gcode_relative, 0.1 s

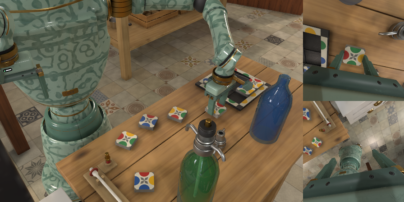R 386 -145 1007, 0 0 -100, 0 -100 0, 110. L 465 446 805, 0 0 -100, 29 -96 0, 55. Base. Camera 1016 -83 1465, -68 33 -65, 45 89 -1

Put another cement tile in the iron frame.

T2 G91 G1 X-3.7 Y13.4 Z6.8 A0.0 B-0.1 C9.0 S45.3
